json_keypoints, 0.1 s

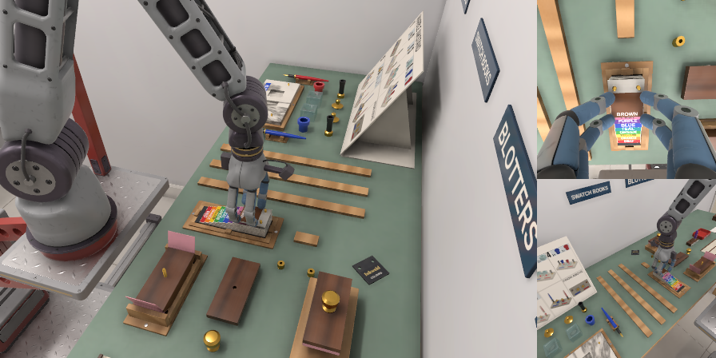R 633 130 905, 0 1 -100, 0 -100 -1, 34, tips 18 -23 146, 18 27 147, -18 27 146, -18 -26 147. Base. Camera 845 -433 1498, -22 73 -65, 96 29 0
{"arm": {"points": [633.3, 129.6, 1024.9, 633.0, 157.4, 905.1, 632.9, 103.2, 904.7], "thumb": [18.4, -23.2, 146.3], "index": [18.4, 27.0, 146.8], "middle": [-18.4, 27.5, 146.1], "ring": [-18.4, -25.7, 146.8]}, "base": [0.0, 0.0, 0.000]}

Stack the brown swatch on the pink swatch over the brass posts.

{"arm": {"points": [633.6, 128.6, 1023.7, 633.4, 149.2, 903.9, 633.3, 109.6, 903.6], "thumb": [18.4, -14.4, 143.3], "index": [18.4, 12.0, 142.8], "middle": [-18.4, 14.4, 142.5], "ring": [-18.4, -10.0, 142.4]}}
